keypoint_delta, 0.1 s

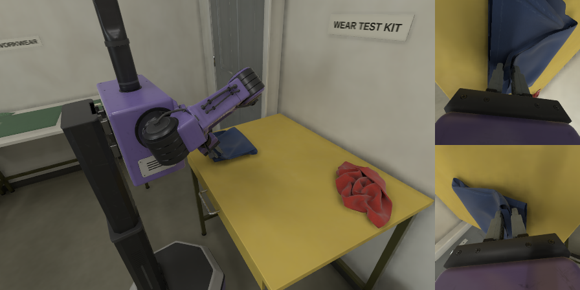R -47 619 912, 39 81 44, -76 55 -34, 20. L -98 618 1035, 57 82 2, 77 -54 33, 22. Base. Camera 1502, -4 53 85, 100 8 0

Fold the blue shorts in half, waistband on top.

R502496501510495504479513491 L501496501512493505479513491 B500500500
